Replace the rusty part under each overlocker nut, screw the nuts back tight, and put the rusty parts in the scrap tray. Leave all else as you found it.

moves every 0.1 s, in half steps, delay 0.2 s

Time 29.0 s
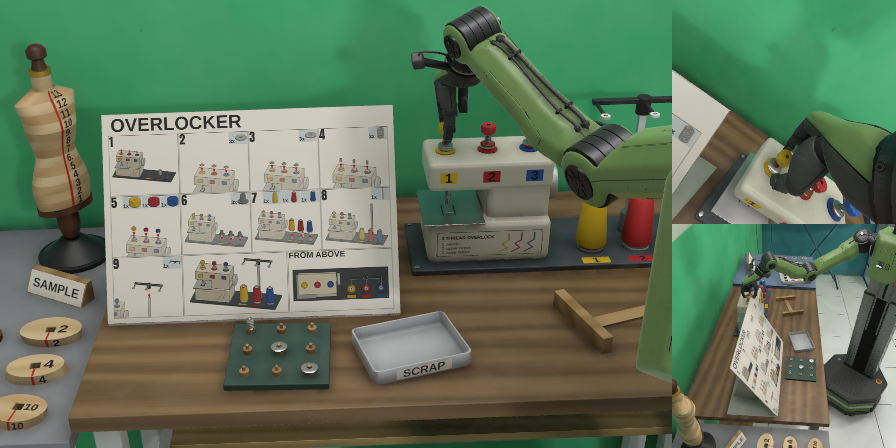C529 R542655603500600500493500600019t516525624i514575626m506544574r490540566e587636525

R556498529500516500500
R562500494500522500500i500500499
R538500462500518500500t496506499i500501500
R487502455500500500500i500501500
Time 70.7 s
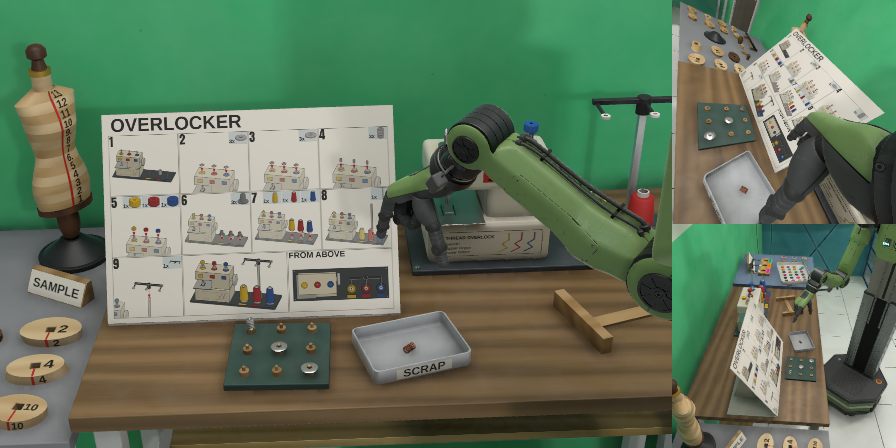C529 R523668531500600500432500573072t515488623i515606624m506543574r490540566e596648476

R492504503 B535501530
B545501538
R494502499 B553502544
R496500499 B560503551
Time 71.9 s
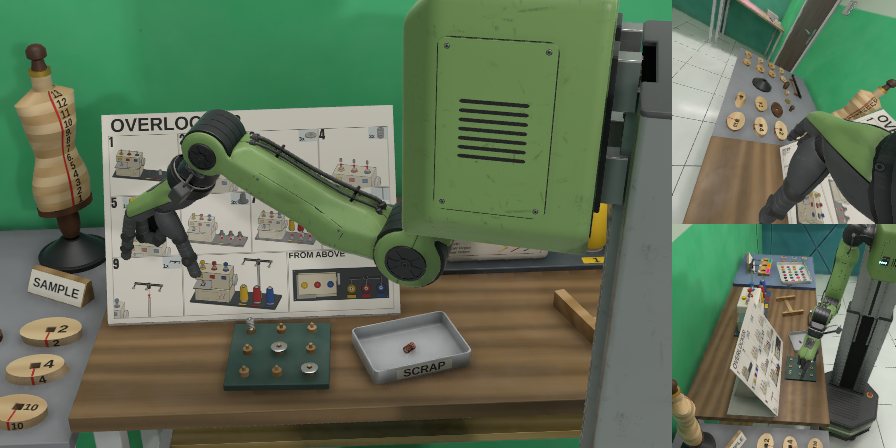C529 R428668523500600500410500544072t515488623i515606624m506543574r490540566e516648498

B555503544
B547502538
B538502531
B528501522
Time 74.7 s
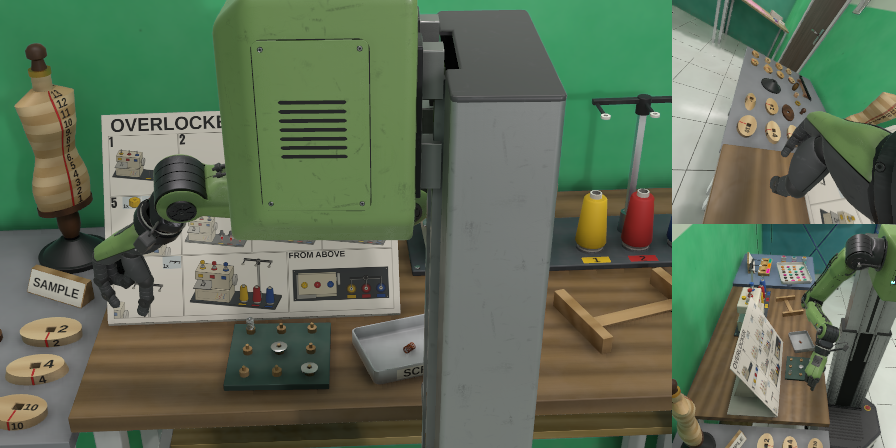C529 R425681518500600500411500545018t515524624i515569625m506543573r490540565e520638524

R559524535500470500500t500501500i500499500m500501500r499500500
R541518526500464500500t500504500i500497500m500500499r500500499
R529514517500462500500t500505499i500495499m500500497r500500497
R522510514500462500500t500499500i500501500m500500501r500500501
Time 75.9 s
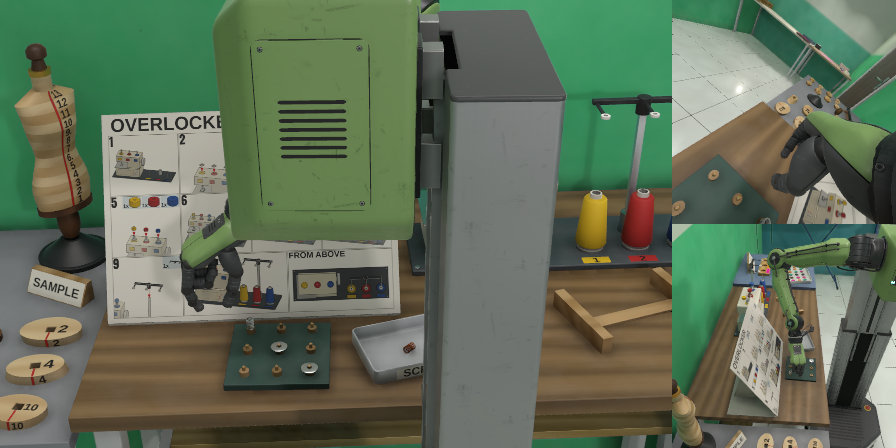C529 R450692534500600500402500479015t515526624i515568625m506543574r490540566e520592563

R535536524500520500500
R519528515500524500500
R506516505501518498500
R500508500501510498500
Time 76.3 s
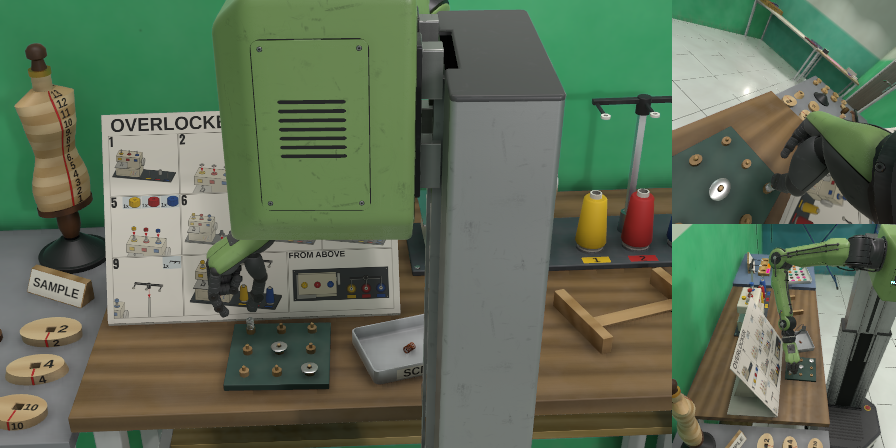C529 R459699540499600500403499477015t515526624i515568625m506543574r490540566e525594560

hold
hold
hold
hold
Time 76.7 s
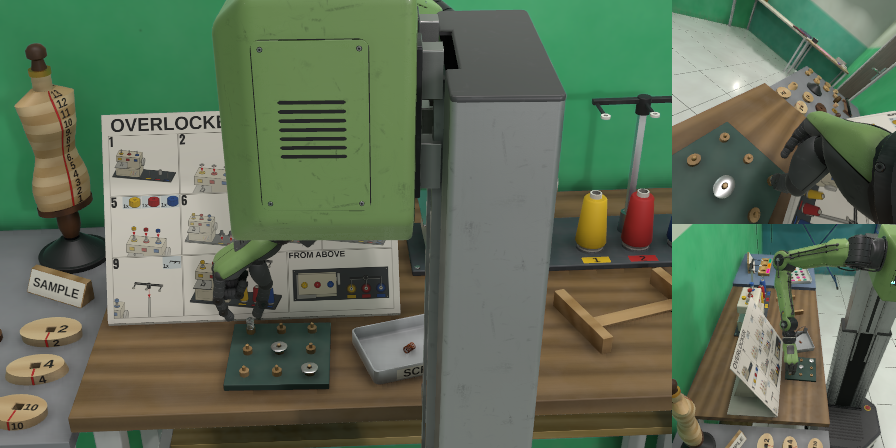C529 R459701541500600500401500486015t515526624i515568625m506543574r490540566e529597557

R502502504
R507506508
R509514512500506500500
R508520509500516500500
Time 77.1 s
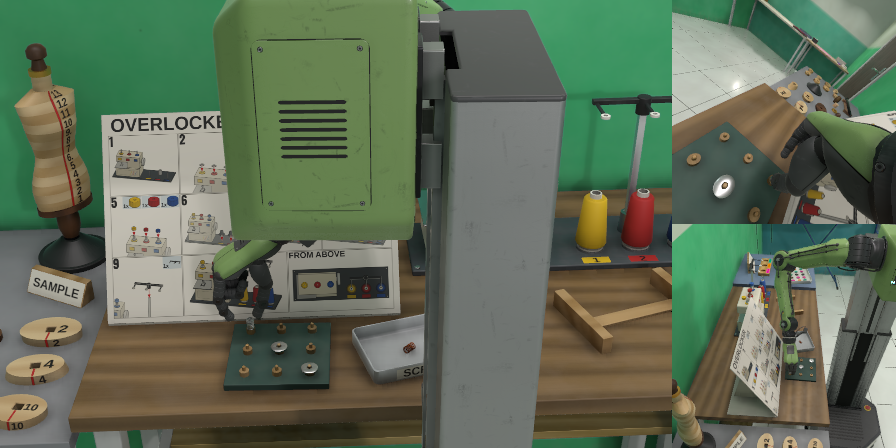C529 R460701541500600500401500486015t515526624i515568625m506543574r490540566e529597557

R505520506500520500500
R502518501500518500500
R500512500500512500500
R500508500500508500500
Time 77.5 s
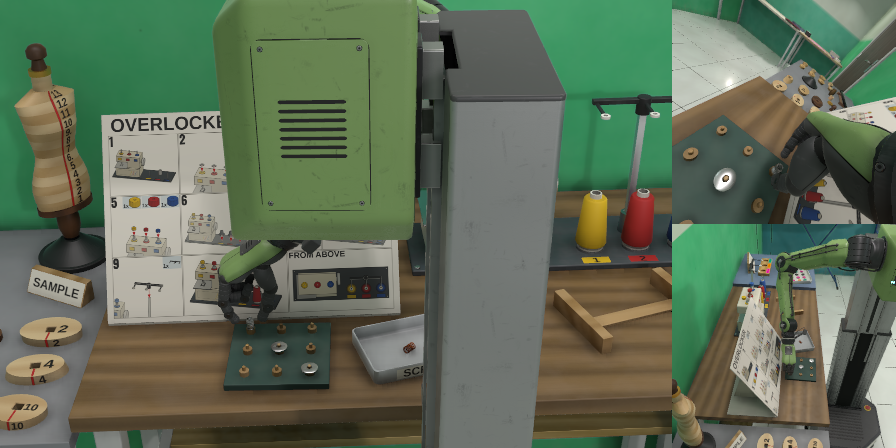C529 R461705543500600500400500494015t515526624i515568625m506543574r490540566e531601553

R500504500
hold
hold
hold
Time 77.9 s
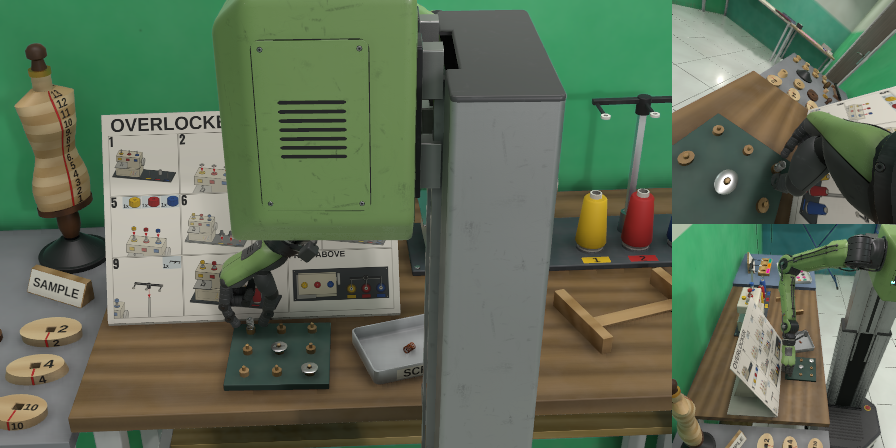C529 R461707543500600500400500501015t515526624i515568625m506543574r490540566e533603551

Rt500504500i500496500
hold
hold
Rt500503500i500496500
Rt500503500i500496500
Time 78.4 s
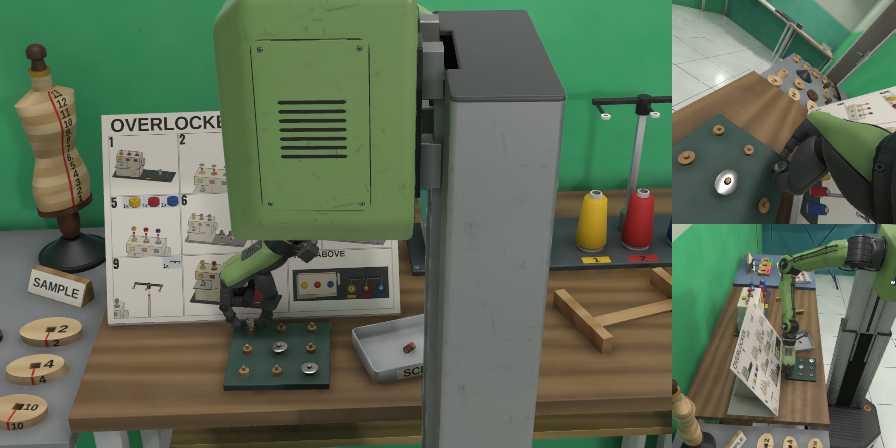C529 R461707543500600500400500501011t515528624i515566625m506543574r490540566e533604551

hold
Rt500503500i500496500
Rt500503500i500496500
Rt500503500i501496500
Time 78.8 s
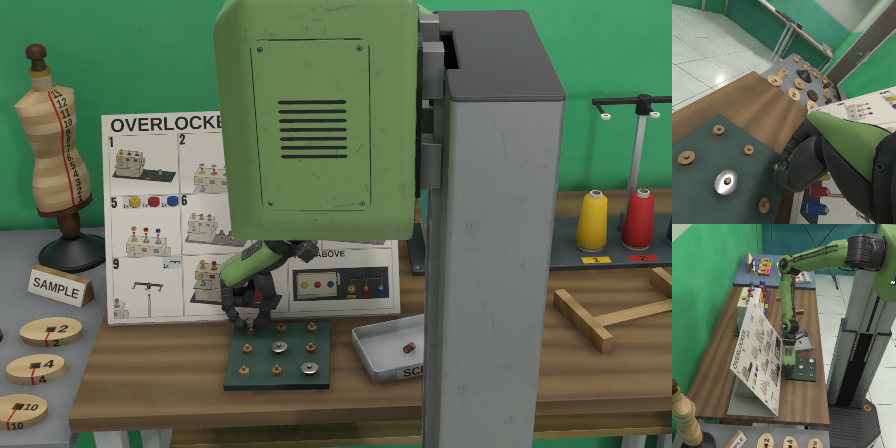C529 R461707543500600500400500501005t515532624i516561625m506543574r490540566e533604551

Rt500503500i501495500
Rt500502499i500497499m500500499
Rt501506498i501493497m500500497r500500498
Rt501508497i501493497r500500497
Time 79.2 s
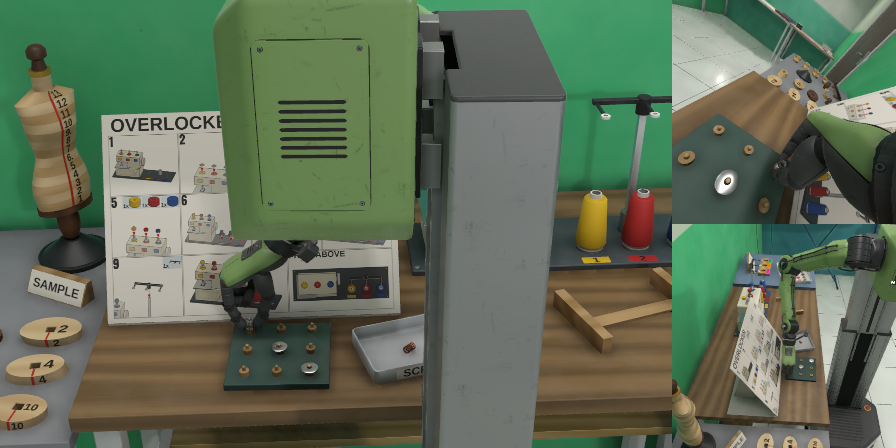C529 R461707543500600500400500501002t515534624i516558626m506543574r490540566e533604551

Rt501509498i501493498m500500497
Rm500500497r500500497
Rm500500497r500500497
Rt501507498m500500497
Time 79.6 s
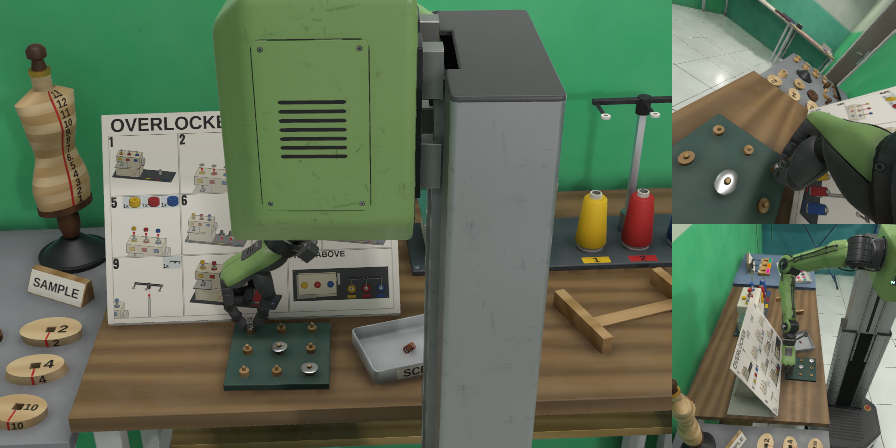C529 R461707543500600500400500501001t515535624i516557625m506543572r490540563e533604551

R500494500500494500500m500500497r500501497
R500484500500486500500
R500476500500476500500m500500497r500501497
R500474500500470500500
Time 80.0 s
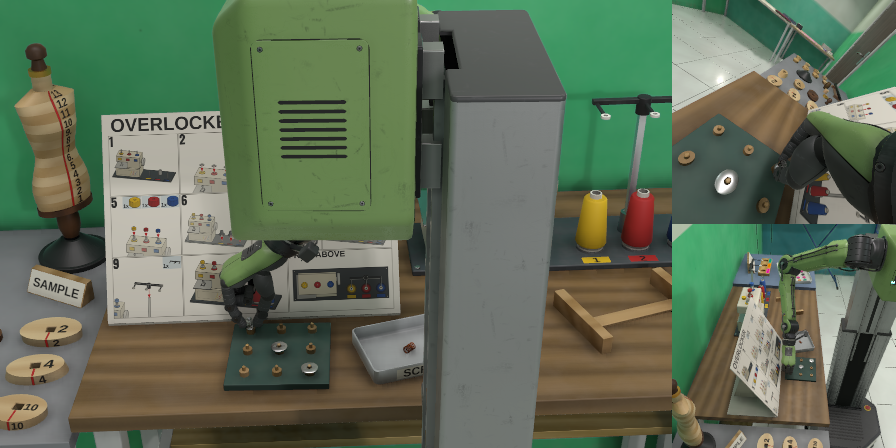C529 R461706543500600500400500499000t515535624i516557625m507544568r490540560e533603551

R499476494500472500500m500500497r500501498
R501482483500480500500
R501482463500486500500
R501478440500490500500m500501498r500501499
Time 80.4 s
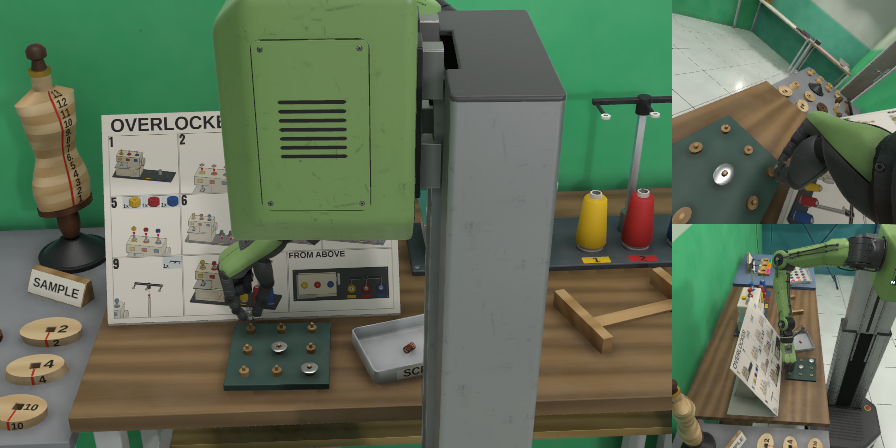C529 R461702543500600500402500481000t515535624i516557625m507544565r490542557e527595558

R495472428
R490468427500502500500
R485466433500508500500
R480464444498514499500
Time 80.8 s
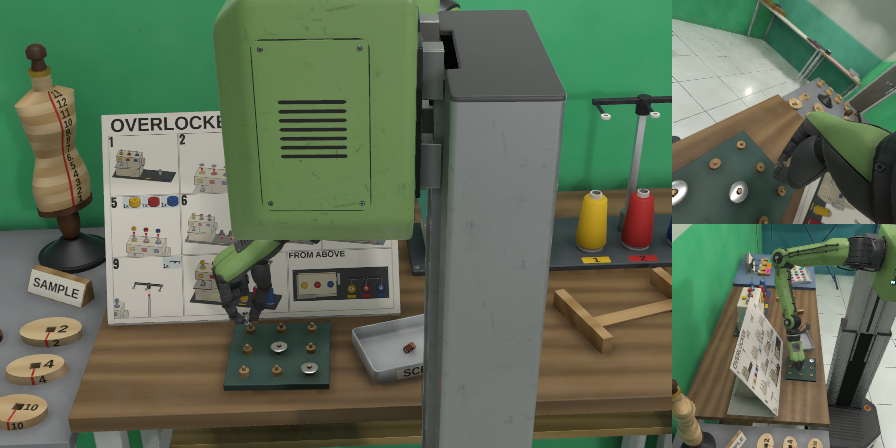C529 R461697532500600500404500474001t515535624i516557625m507545563r490543556e528594558

R476464456498520499500
R470464467500524500500
R464464475500528500500
R461462482500532500500
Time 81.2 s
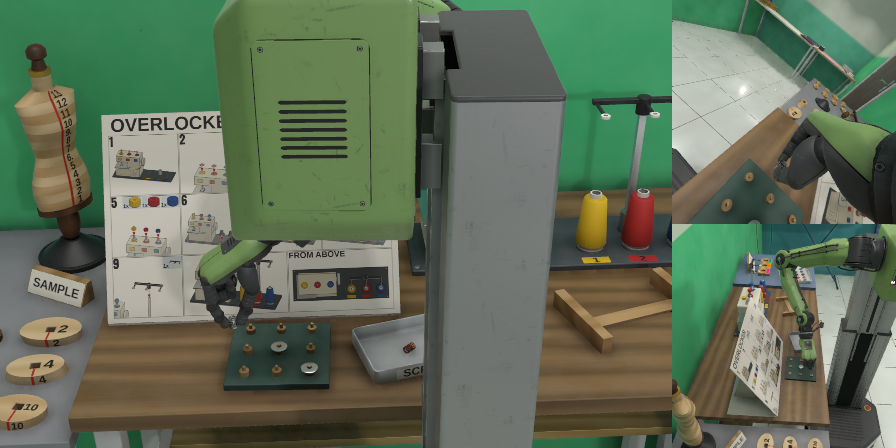C529 R457690520500600500402500483001t515535624i516557625m507545562r490543556e532597555

R462464491500536500500
R461468498500538500500
R460470502500540500500
R461470505500540500500
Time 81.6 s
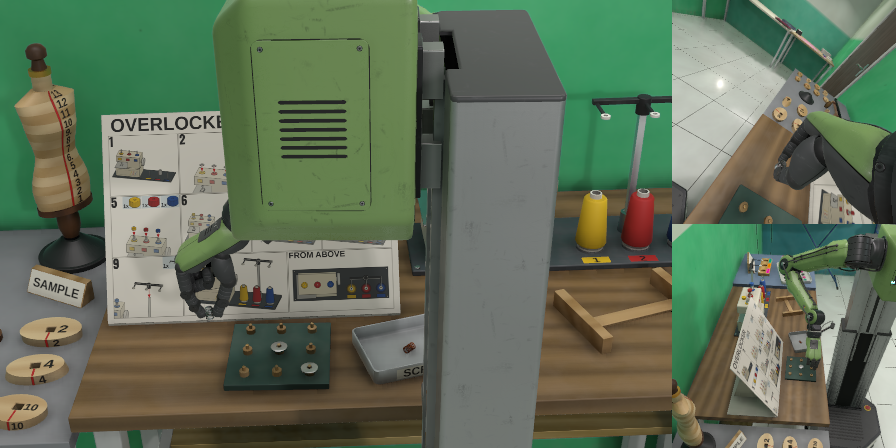C529 R450682517500600500400500505001t515535624i516557625m507545562r490543556e533605550

R458470508500540500500
R457470513500538500500
R452470516500538500500
R450466520500540500500
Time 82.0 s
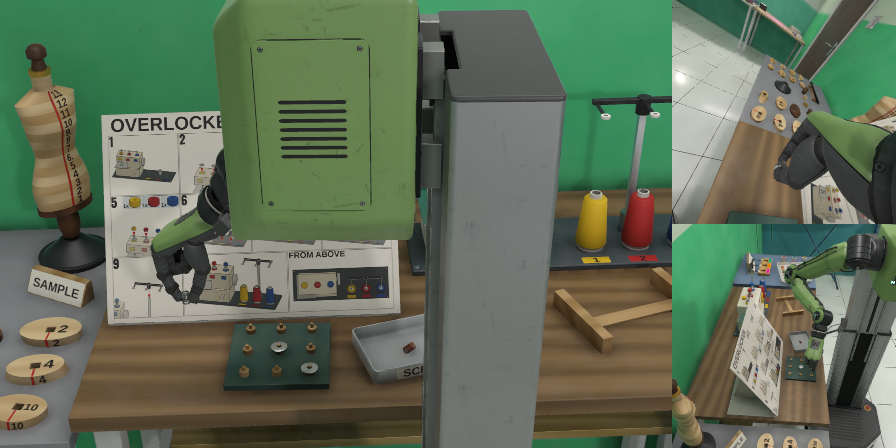C529 R442676518500600500406500533001t515535624i516557625m507545562r490543556e532617542

R445464523500540500500
R438460528501538498500
R429456534501538498500
R420448539501538498500
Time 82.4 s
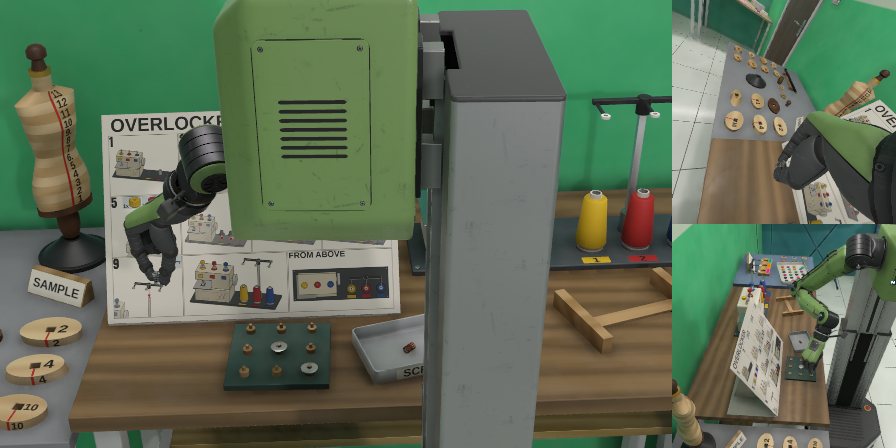C529 R432670521499600499419500558001t515535624i516557625m507545562r490543556e522630535

R413444542500532500500
R408444541500524500500
R408444538500516500500
R407444532
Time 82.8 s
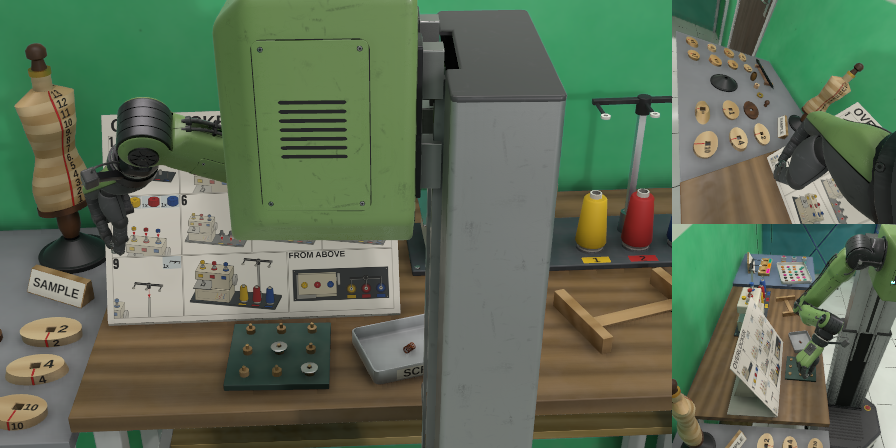C529 R416660528500600500436500577001t515535624i516557625m507545562r490543556e498640530

R419450524
R435460516502496501500
R457472507502494501500
R476484502502494501500
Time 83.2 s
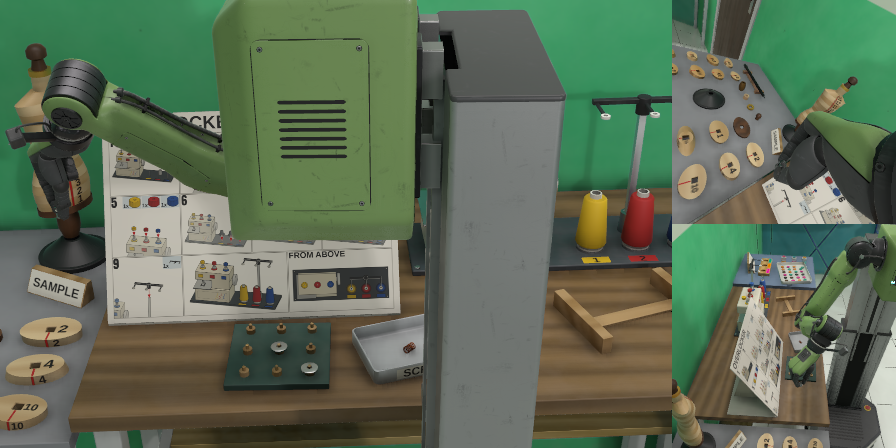C529 R397649535500600500442501581001t515535624i516557625m507545562r490543556e474639528

R490492500
hold
hold
Rt502507498
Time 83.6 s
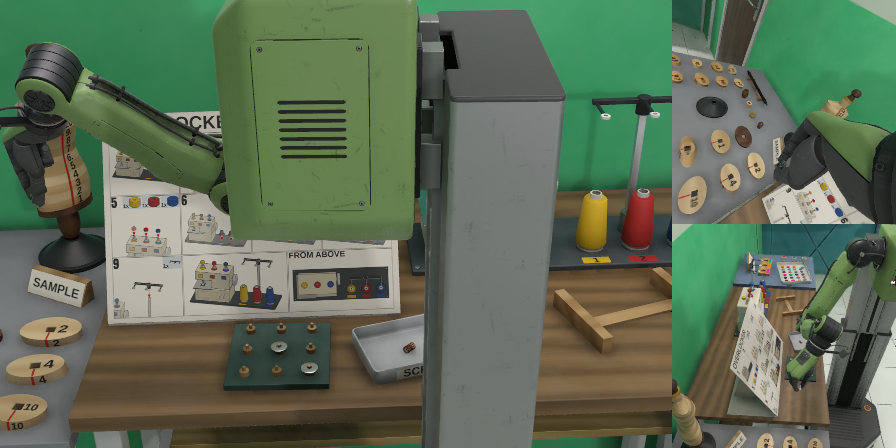C529 R391645535500600500439500579001t515535624i516557625m507545562r490543556e467638527

hold
B498500498
B491500492
B481500484
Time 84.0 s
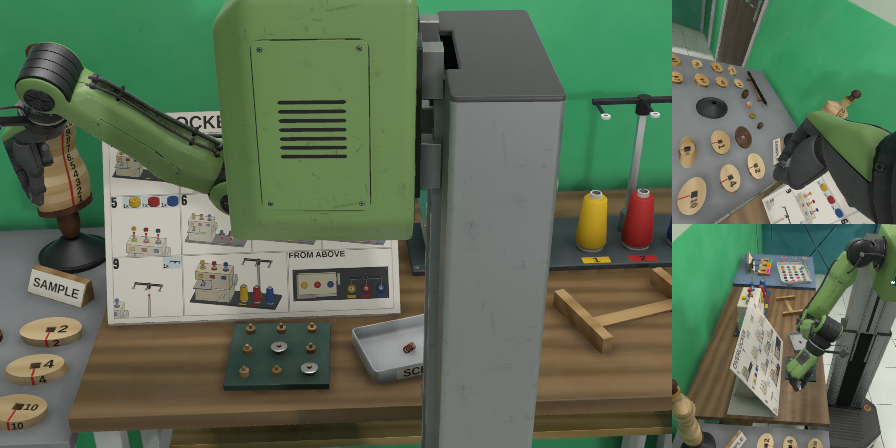C529 R391645536500600500439500579001t516535624i516557625m507545562r490543556e467638527

B470501475
R510496500 B461501467
B452502460
B445502454
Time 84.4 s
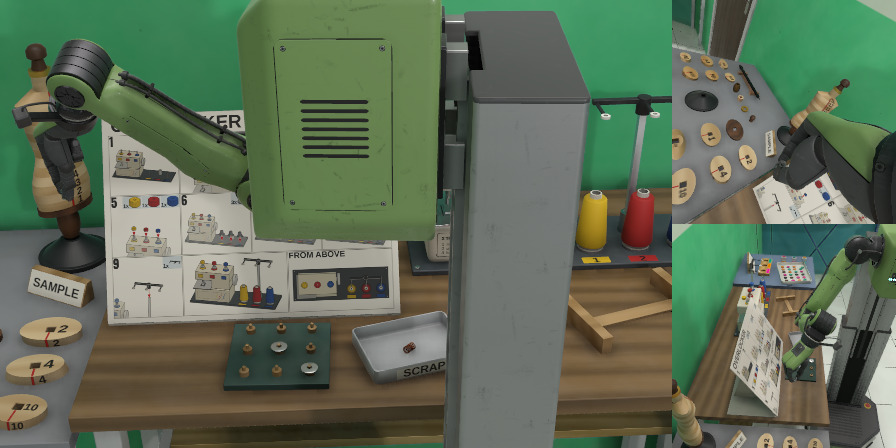C529 R404645541500600500443500582001t516535624i516557625m507545562r490543556e477638528

R503500499 B438503449
B433503445
B430504441
B428504439
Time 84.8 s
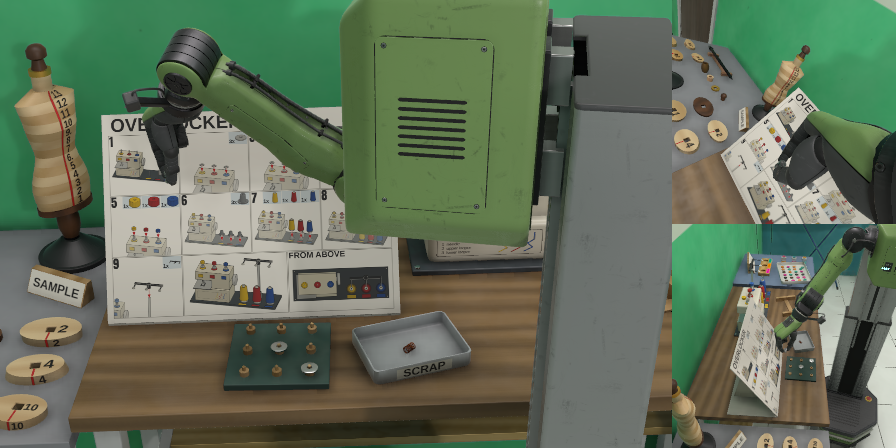C529 R442645551500600500455500589001t516535624i516557625m507545562r490543556e510638529

R501498498 B428504439
B429504442
B432504443
B436503447
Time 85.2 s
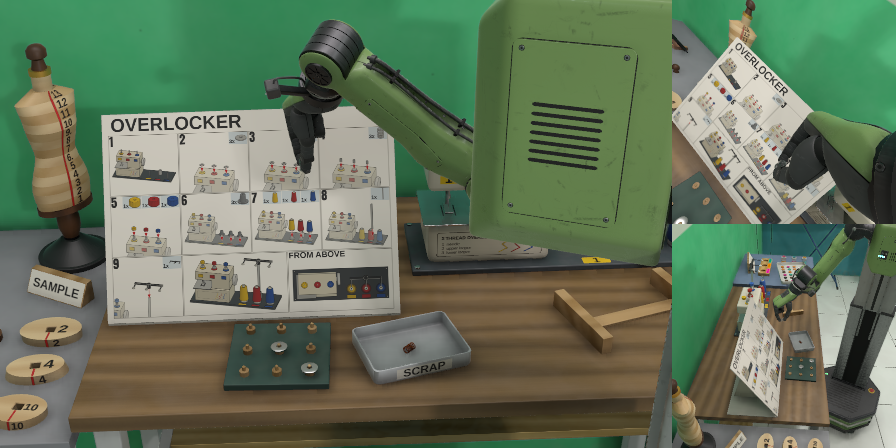C529 R491645556500600500471500596001t516535624i516557625m507545562r490543556e554638523

B441503452
B448503457
B456502463
B466502472
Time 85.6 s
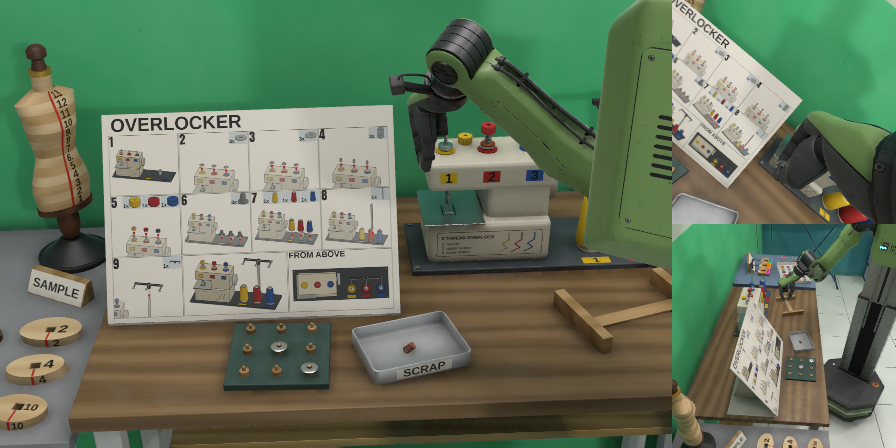C529 R534645553500600500486500599001t516535624i516557625m507545562r490543556e592638510

R494502501 B475501481
B486501489
R492502501
hold
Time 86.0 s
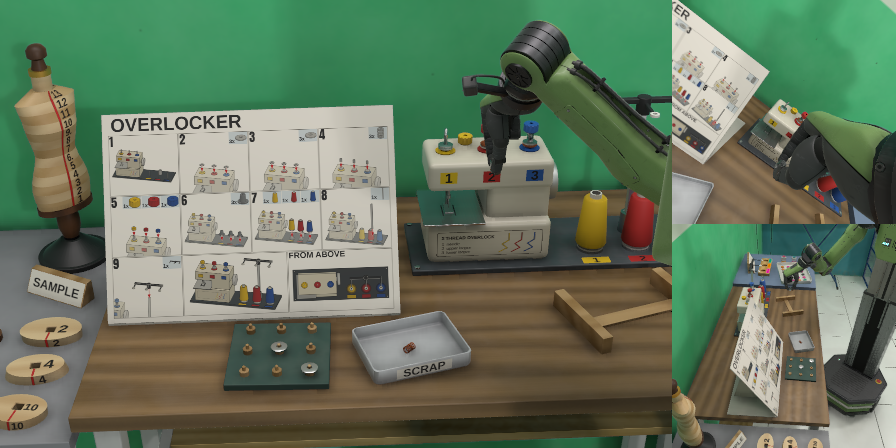C529 R556645549500600500493500600001t516535624i516557625m507545562r490543556e613638501

hold
R500500502
hold
hold
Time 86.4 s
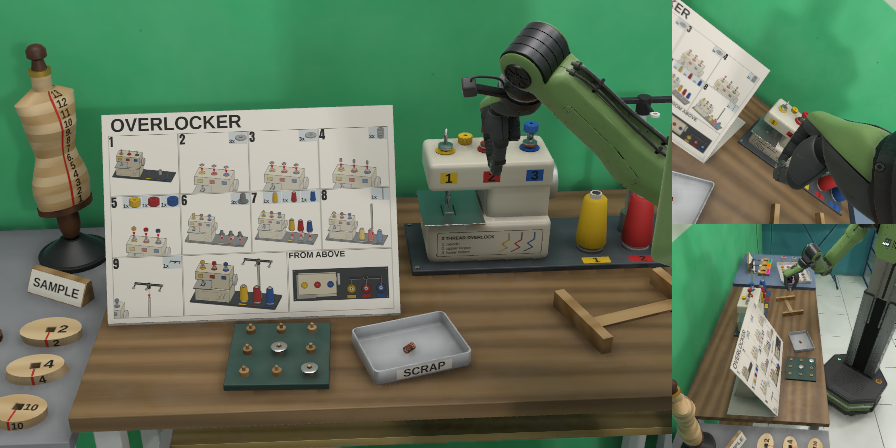C529 R555645550500600500493500600001t516535624i516557625m507545562r490543556e614638500

hold
hold
hold
R500506500
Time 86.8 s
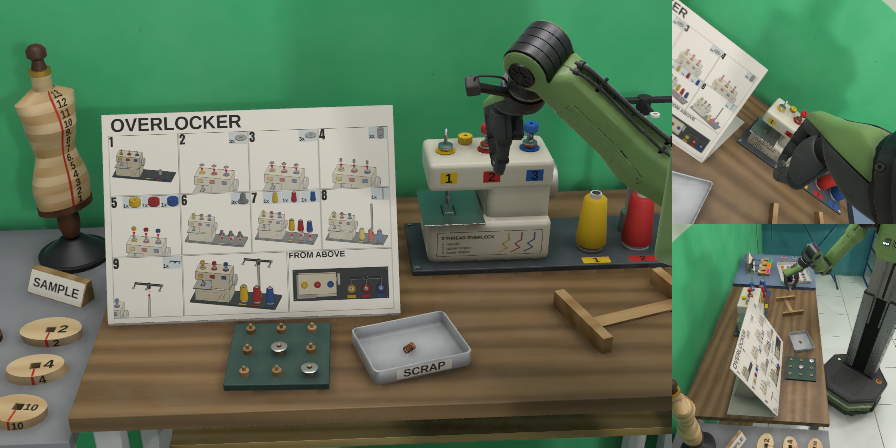C529 R556645550500600500494500600001t516535624i516557625m507545562r490543556e614638500

R500518498e500518500
R500534498e498536500
R500546500e500548500
R498554502e504548496
